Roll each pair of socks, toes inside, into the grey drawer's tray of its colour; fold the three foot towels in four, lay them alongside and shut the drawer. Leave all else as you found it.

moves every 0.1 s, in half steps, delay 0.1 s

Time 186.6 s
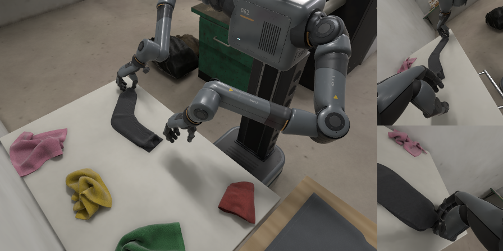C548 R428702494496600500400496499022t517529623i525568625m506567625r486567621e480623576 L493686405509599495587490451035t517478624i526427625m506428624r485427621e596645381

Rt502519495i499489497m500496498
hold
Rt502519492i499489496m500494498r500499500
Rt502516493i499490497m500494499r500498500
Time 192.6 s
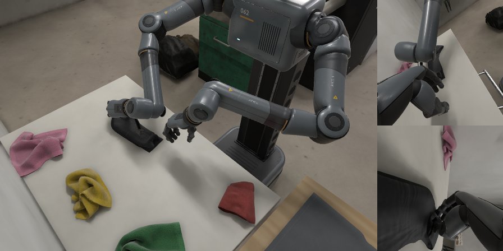C548 R428699452498568573400498499020t516528624i525565624m506564625r486564621e463635502 L493686405509599495587490451035t517478624i526427625m506428624r485427621e596645381

Rt500494500i501506500m500507500r499507500
Rt500494500i500505500m500506500r499506500
hold
R500500500i500502500m500503500
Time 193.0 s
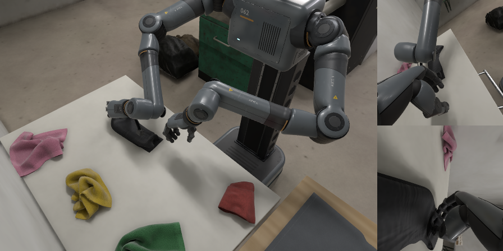C548 R428699451498568573400498499030t516524624i526570624m506570625r485570621e463635502 L493686405509599495587490451035t517478624i526427625m506428624r485427621e596645381

hold
hold
R501492496497498500500t500498500i500501500m500502500r500502500
R501486493494498500500t500497500i500502500m500502500
R499480490492496500500t500496500i500504500m500503500r500504500
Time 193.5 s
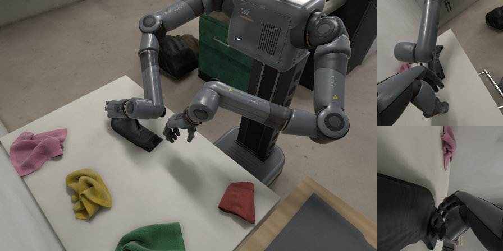C548 R428698451497569573400498499036t516521624i526573625m506573625r485573621e463634502 L493686405509599495587490451035t517478624i526427625m506428624r485427621e596645381

R500476489489494500500t500498500i500502500r500502500
R501474487487492499500t501496500i500504500m500504500r500504500
R501476490487492499500t501498500i500502500m500502500r500502500
R503480492487492499500t500495500i500505500m500505500r500505500
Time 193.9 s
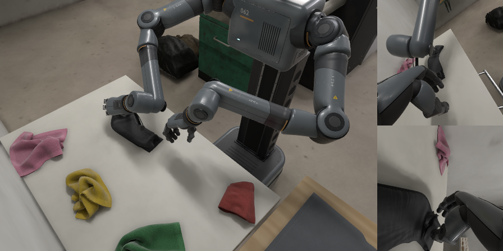C548 R428694448495574567400497495042t516518624i526576625m506576625r485576621e461632505 L493686405509599495587490451035t517478624i526427625m506428624r485427621e596645381

R501486496487492499500t500498500i500502500m500502500r500502500
R500492500487490499500t500495500i500504500m500504500r500504500
R501498501487488499500t500498500i500502500m500502500r500502500
R503500503489486497500t500496500i500504500m500504500r500504500
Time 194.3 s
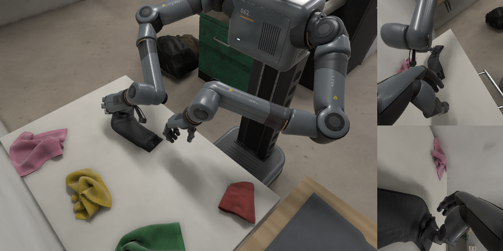C548 R428691447491580559401497488050t517514624i527580625m506580625r484580621e460630511 L493686405509599495587490451035t517478624i526427625m506428624r485427621e596645381

R503498506489484497500t500498500i500502500m500502500r500502500e493484535
R503498506487482499500t500496500i500504500m500503500r500503500
R504500507486478497500t500498500i500502500
R503502508487476496500t500496500i500503500m500504500r500503500
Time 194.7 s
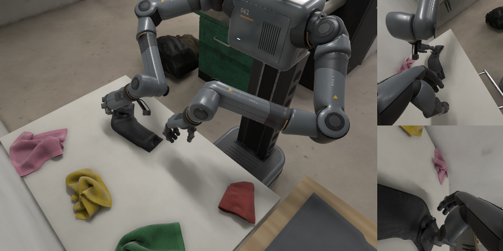C548 R428690447485585550403497476057t517510624i527583625m506583625r484584621e458627518 L493686405509599495587490451035t517478624i526427625m506428624r485427621e596645381

R501500510487474496500t500498500m500502500
R501500510487474496500t500497500i500503500m500503500r500503500
R501498510486472494500
R503500511486470494500t500497500i500503500m500503500r500503500
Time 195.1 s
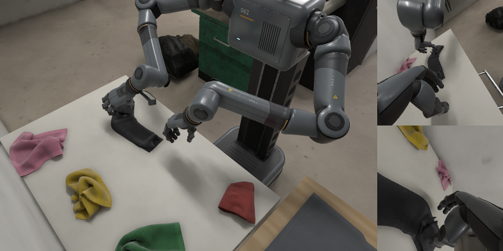C548 R428691449479590538409496458063t517507624i527586625m506587625r484586621e458624530 L493686405509599495587490451035t517478624i526427625m506428624r485427621e596645381

R504500513487470493500
R504500513486468492500t500497500i500503500m500503500r500503500
R503500511486468492500
R501500513489468492500t500497500i500503500m500503500r500503500
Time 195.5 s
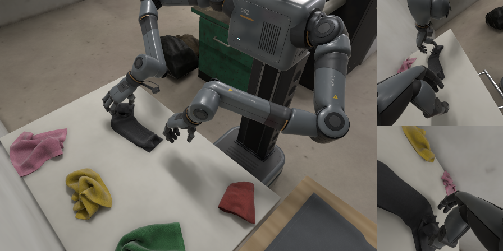C548 R429691451476594523421495439069t517504624i527589625m506589625r484589621e460619542 L493686405509599495587490451035t517478624i526427625m506428624r485427621e596645381

R501502513490466490500t500497500
R501502513490466490500t500497500i500502500m500502500r500502500
R501500513490468490500t500497500i500502500m500502500r500502500
R501500513490468490500i500502500m500502500r500502500
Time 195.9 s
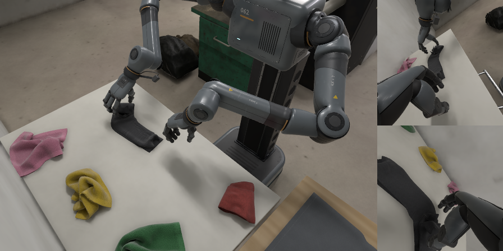C548 R429691453478597510439494421075t516501624i528592625m506592625r483592621e463613552 L493686405509599495587490451035t517478624i526427625m506428624r485427621e596645381

R501500513492468489500t500498500i500502500m500502500r500503500
R499500513492468489500m500502500
R499500510493470490500t500499500i500502500m500502500
R499500510493470490500
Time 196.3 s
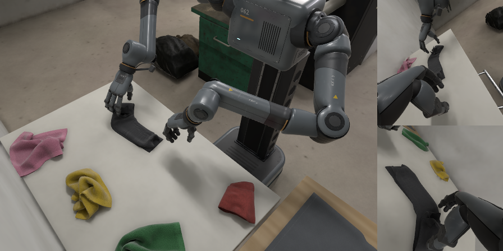C548 R429691455484599499460493409079t516499624i528594625m506594625r483595621e465608557 L493686405509599495587490451035t517478624i526427625m506428624r485427621e596645381

R500500511496472490500t501499500r500501500
R497500511497476492500i500501500m500501500
R497500508496476493500t500499500r500501500
R497500508497478494500t500499500m500501500
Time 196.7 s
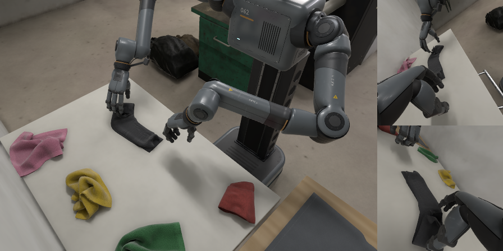C548 R429692457492599493479492403082t517498624i528596625m506596625r483596621e466602557 L493686405509599495587490451035t517478624i526427625m506428624r485427621e596645381

R499502510500480494500e494482483
R501504510501482493500e496490487
R501500507500484494500
R503500503499490496500
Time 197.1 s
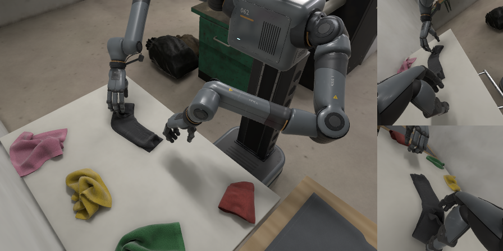C548 R429692459498600491494490401083t517497624i528596625m506597625r483596621e464599554 L493686405509599495587490451035t517478624i526427625m506428624r485427621e596645381

hold
hold
hold
Ri500501500m500501500r500501500
R500510500501500501500t500499500
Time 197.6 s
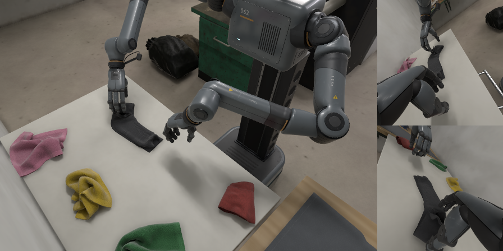C548 R430692459500599490498490401084t517497624i528596625m506597625r483596621e464599554 L493686405509599495587490451035t517478624i526427625m506428624r485427621e596645381

R499520499503500500500t500498500i500502500m500502500r500502500
R499530499504500499500
R497534497506498500500t500498500i500502500m500502500r500502500
R496532499t500499500i500501500
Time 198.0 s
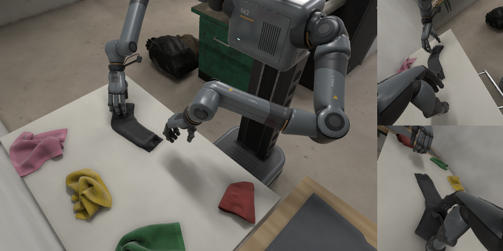C548 R430696459500600492499492400087t517495623i528598625m506598625r483598621e463601552 L493686405509599495587490451035t517478624i526427625m506428624r485427621e596645381

R499524499503500500500
R499514501
R500504500501500501500
R500500500
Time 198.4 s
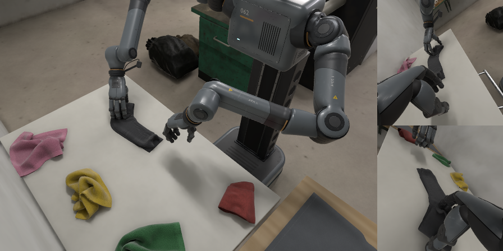C548 R429701459500600494499494400089t516494623i528599625m506599625r483599621e462604549 L493686405509599495587490451035t517478624i526427625m506428624r485427621e596645381

hold
hold
Rt500503500i500497500m500498500r500498500
R500500503497500500500t500504501m500499500r500495500
Rt500502500m500498500r500499500
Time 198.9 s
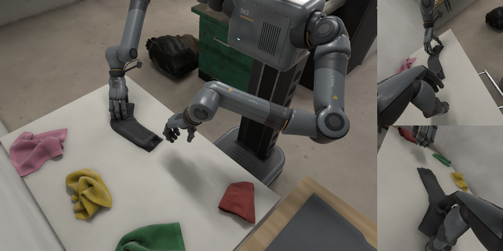C548 R429701459500600494499494400088t517494624i528599625m506599625r483599621e462604549 L493686405509599495587490451035t517478624i526427625m506428624r485427621e596645381

R500500503497500500500t500504500i500495500m500495500r500496500
R500500503497500500500i500495500r500496500
R500500503497500500500t500504500i500495500m500495500r500496500
R500500503497500500500t500504500i500495500m500495500r500496500
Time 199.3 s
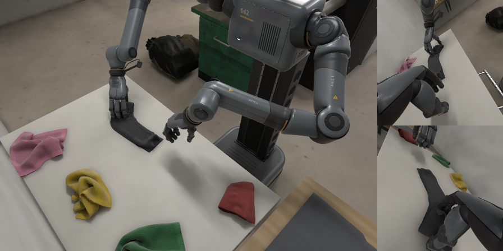C548 R429701459500600492499492400079t517499624i528593625m506595625r483594621e462604550 L493686405509599495587490451035t517478624i526427625m506428624r485427621e596645381

R500500503497500500500t500504500i499495500m500495500r500496500
R500500503497500500500t500504500i500495500m500495500r500496500
R500500503497500500500t500504500i499495500m500495500r500496500
R500500503497500500500t500504500i500496500m500495500r500496500
